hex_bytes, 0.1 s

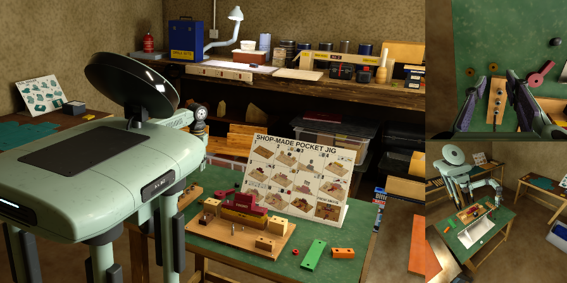R -56 742 1609, 0 100 -1, 93 0 -36, 39. Base. Camera 1691, 1 36 93, 100 -2 0

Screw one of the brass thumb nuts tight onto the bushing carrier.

8097F28AF800800800ABC800800800
